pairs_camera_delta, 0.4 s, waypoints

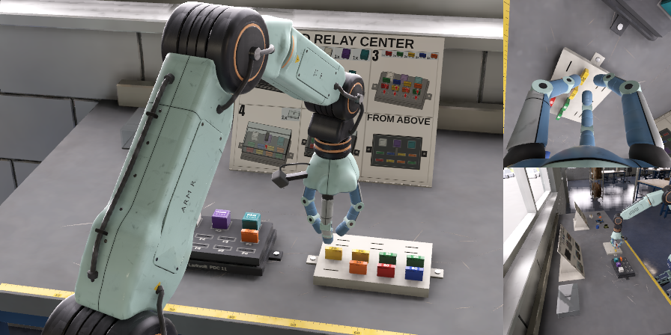R 133 106 1423, 2 88 47, 22 -46 86, 23, tips 0 -20 146, 17 10 147, -17 10 147. Base. Camera 844, -3 -88 -47

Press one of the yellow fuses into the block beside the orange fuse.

position x=+9 y=+28 z=+13 rotation rx=+0.1 ry=+0.2 rz=-0.3 grip=+1 index index_x=+0 index_y=+0 index_z=+0 middle middle_x=+0 middle_y=+0 middle_z=-1
